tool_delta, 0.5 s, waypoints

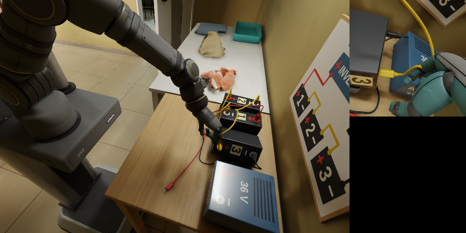R 114 421 328, 0 100 0, 69 0 -72, 19, tips 13 17 104, 13 62 105, 5 36 62. Base. Camera 545, 1 71 71, 100 -2 0

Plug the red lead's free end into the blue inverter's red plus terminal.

R525500489500520500499t500500500i500499500m500501500 B500500500
